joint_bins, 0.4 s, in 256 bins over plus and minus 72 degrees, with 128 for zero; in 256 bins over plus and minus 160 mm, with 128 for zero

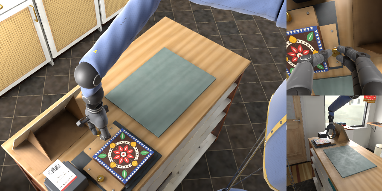R joints 87 15 -110 88 -69 -3 -161, 764 31 75, 0 0 -100, 82 -58 0, 12, tips 0 -17 175, 15 17 177, -15 16 177. Torso joints 870. Base. Camera 396 609 1189, 18 -58 -79, -95 -31 1

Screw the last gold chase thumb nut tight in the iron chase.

127 128 127 127 129 127 127 0 128 128 128 128 128 128 128 128 128 128 128 128 128
